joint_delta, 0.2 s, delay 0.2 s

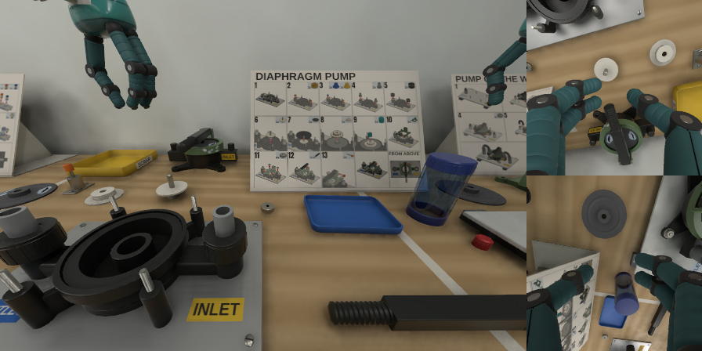R joints 106 78 -95 70 -71 88 -2, 528 -445 208, 1 -1 -100, -97 -24 -1, 46, tips 0 -32 145, 12 31 146, -12 31 146. L joints 114 62 -98 83 -66 83 113, 527 231 206, -1 -1 -100, 29 96 -1, 28, tips 0 23 145, 12 -22 146, -12 -22 146. Torso joints 478. Base. Head 0 25. Camera 201 0 214, 91 0 -42, 0 -100 0

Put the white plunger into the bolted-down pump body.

R502501500506499501505501t500500501i500500500m500500500 L500504500503500499499501t500500500i500500500m500499500 B524460506 E501500
